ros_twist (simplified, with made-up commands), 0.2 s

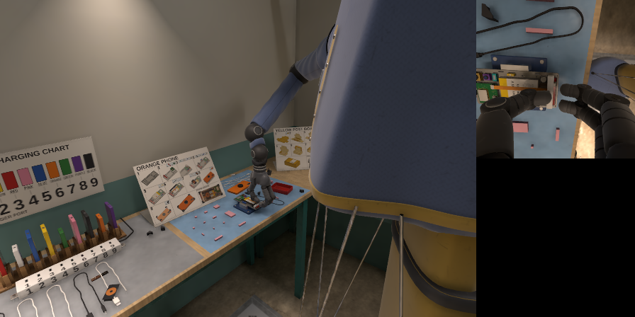R 417 -434 45, 1 0 -100, -88 48 -1, 12, tips 0 -18 159, 15 16 160, -15 16 161. Base. Camera 155 648 676, 30 -89 -33, -95 -30 -5

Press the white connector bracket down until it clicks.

twist: {linear: {x: -0.023, y: 0.011, z: -0.007}, angular: {x: -0.01, y: 0.06, z: 0.00}}
gripper: {position: 0.012}
thumb: {thumb_x: 0.000, thumb_y: 0.000, thumb_z: 0.000}
index: {index_x: 0.000, index_y: 0.000, index_z: 0.000}
middle: {middle_x: 0.000, middle_y: 0.000, middle_z: 0.000}
cmd_vel: {linear: {x: 0.000, y: 0.000}, angular: {z: 0.00}}
